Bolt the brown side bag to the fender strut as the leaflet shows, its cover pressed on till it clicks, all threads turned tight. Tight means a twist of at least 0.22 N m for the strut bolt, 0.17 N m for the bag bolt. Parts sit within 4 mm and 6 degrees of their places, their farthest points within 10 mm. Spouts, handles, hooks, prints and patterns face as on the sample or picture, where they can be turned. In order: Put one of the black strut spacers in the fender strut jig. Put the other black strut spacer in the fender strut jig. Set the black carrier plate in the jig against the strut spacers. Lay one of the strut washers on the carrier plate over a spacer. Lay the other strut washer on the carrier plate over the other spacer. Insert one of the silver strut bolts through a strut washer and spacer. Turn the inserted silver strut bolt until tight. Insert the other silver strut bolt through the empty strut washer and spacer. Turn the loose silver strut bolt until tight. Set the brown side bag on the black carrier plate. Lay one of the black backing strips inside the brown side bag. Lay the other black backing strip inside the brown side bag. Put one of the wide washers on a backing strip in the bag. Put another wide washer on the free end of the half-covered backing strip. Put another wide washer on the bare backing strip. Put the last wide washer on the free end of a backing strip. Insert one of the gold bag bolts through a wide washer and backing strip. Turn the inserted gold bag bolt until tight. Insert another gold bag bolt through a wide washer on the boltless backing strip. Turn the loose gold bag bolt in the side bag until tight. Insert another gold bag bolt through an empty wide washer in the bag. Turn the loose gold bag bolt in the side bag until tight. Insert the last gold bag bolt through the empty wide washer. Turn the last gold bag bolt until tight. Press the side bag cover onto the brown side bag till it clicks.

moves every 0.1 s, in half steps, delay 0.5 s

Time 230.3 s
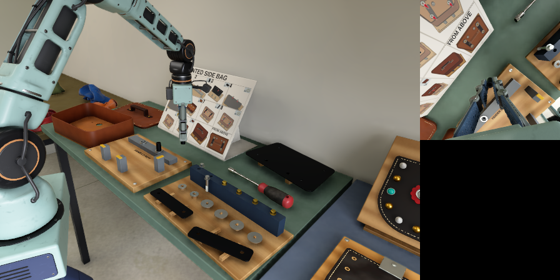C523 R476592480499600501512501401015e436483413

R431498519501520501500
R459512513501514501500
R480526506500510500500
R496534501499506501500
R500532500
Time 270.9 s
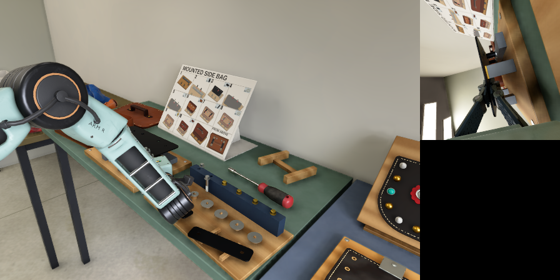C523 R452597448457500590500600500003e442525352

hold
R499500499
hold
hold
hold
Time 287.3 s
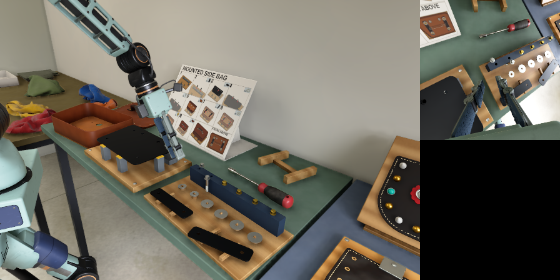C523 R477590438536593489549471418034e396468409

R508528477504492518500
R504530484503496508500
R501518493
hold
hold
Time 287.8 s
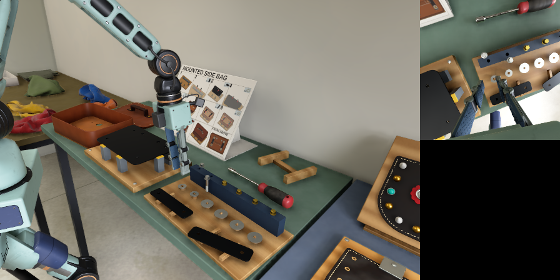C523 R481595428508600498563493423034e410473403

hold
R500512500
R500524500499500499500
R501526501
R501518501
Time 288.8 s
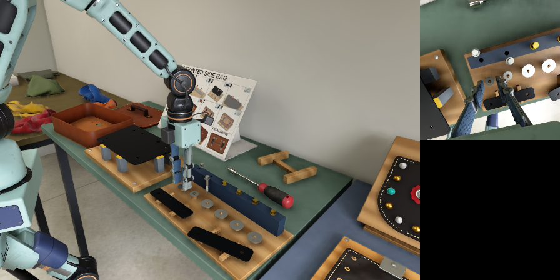C523 R483604424500600500567500426034e420477401

R500500500500500500486
hold
hold
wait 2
R500500500500500500496
hold
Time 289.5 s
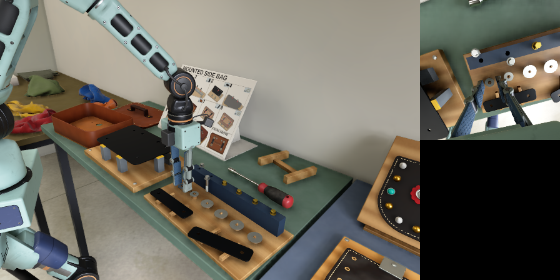C523 R483606425500600500567500426034e421478401

hold
R500482500
R499460501
R494446509
R488444521
R474452544
R460464564
R450474580500498500500
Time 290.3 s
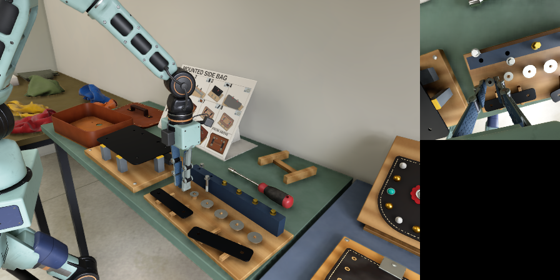C523 R483604424500600500567500426024e420477401

R444482585
R443488587501498501500
R443488590
R444488588501498501500
R444488588
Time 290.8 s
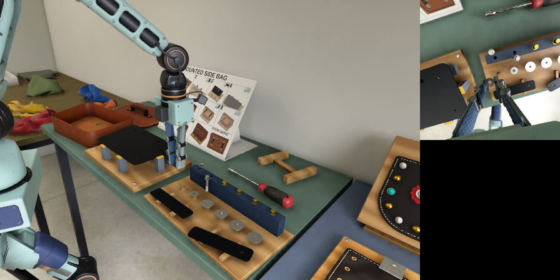C523 R477591433500600500567500426024e410472404

R444488588500496500500
R444488588
R446488587501498501500
R447490583501498501500
R454494573
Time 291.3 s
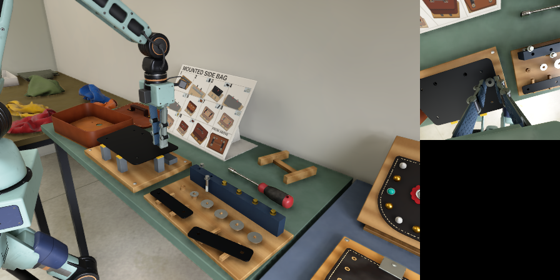C523 R462587457500600500569500427024e404470410

R465500556
R479514533
R490528516
R499536504
R500530500
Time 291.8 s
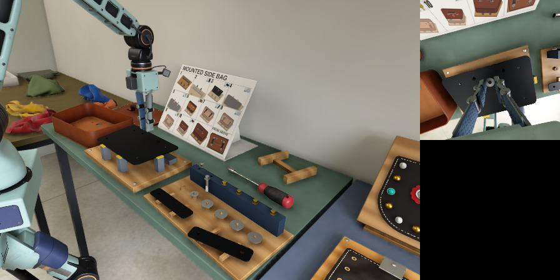C523 R448584479500600500570500429024e402471418

R499518499
R500506500
hold
hold
R501506499
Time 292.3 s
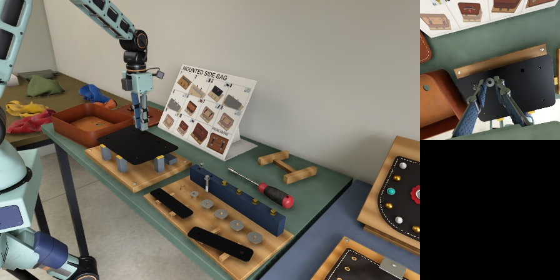C523 R441588489500600500570500429024e405474423

R501510499500498500500
hold
R500502500
hold
hold
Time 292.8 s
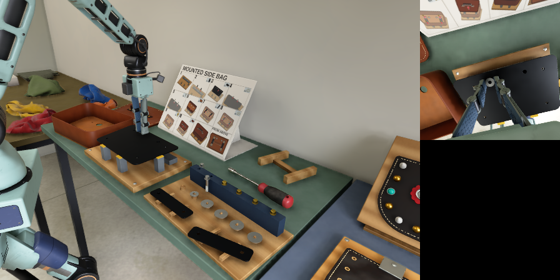C523 R441591489500600500570500429024e406474424

R500500500500500500510
hold
hold
hold
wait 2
R500486500
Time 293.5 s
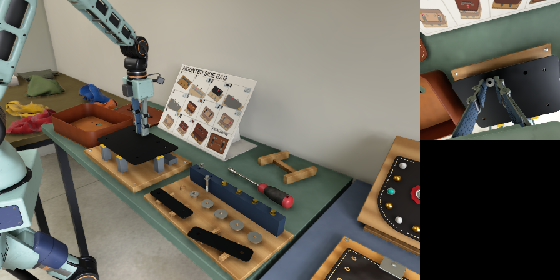C523 R441592489500600500571500430024e406474424

R504472496
R517474477
R531486457
R545496434499502501500
R554498419
R560500410500502500500
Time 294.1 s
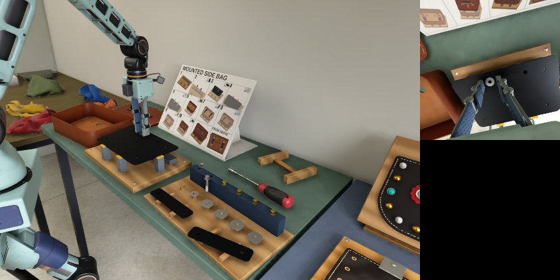C523 R441591489500600500571500430034e406474423

R563500407
R563500407500502500500
R563500407500504500500
R563500407e517502469
R563500407499502499500
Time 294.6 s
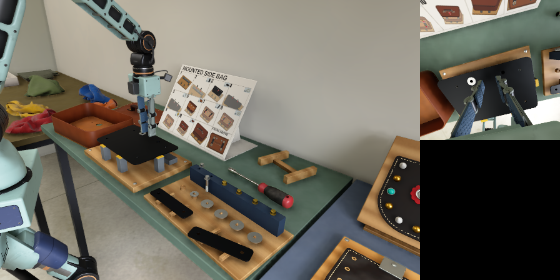C523 R449587478500600500571500429034e404472417

R564500406497502500500
R563500410
R564500409499502499500
R560502410
R553510420499502499500
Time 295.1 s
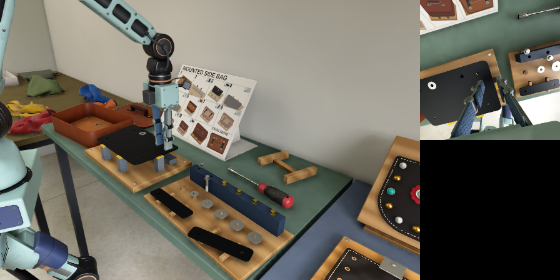C523 R468587451500600501569501427034e406471408

R545522434
R528536460
R513548481
R501550496
R500540500500502500500
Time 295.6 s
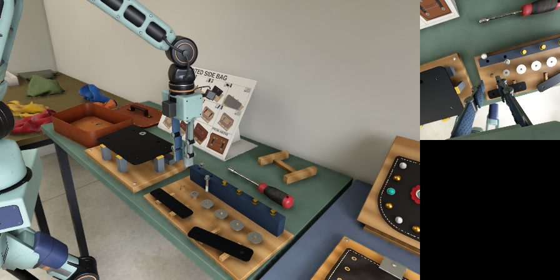C523 R485587425500600501568501426034e413474401

R500522500
R500508500
hold
hold
hold
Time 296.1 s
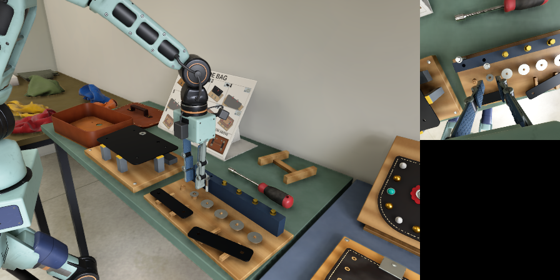C523 R492596415500600501567501426034e422478398

hold
R500500503
hold
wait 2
R500512500
R500524500
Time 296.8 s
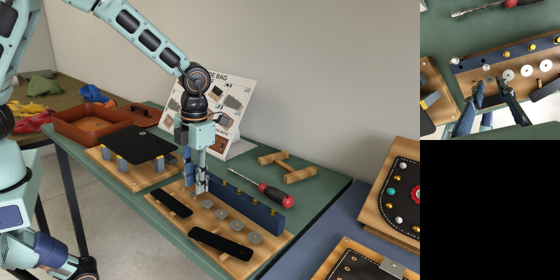C523 R492601415500600501567501425034e423479398

R500524500
R500516500
hold
R500504500
hold
R500500500
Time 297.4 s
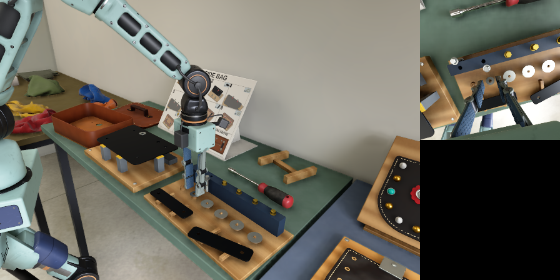C523 R492603416499600501567501425034e424480398

R500498500500500500486
hold
R500500500
hold
hold
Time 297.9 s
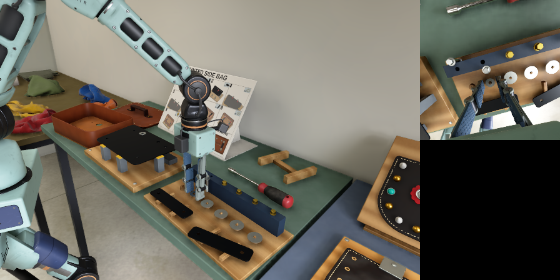C523 R492606416499600501567501425034e426481398

hold
R500482500
R499460501
R494446509
R488444521
R475450546500498500500
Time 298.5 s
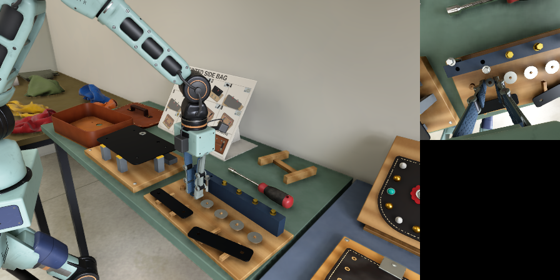C523 R492605416500600501567501425023e426481398

R461460568
R451474581500498500500
R450482588500496500500
R447484591
R447486591501498501500
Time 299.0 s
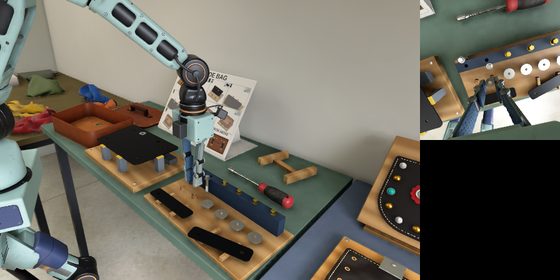C523 R491595418500600501567501425023e420477399

R447486591501496501500
R449486590
R447486591501498501500
R450486588501498501500
R457492575
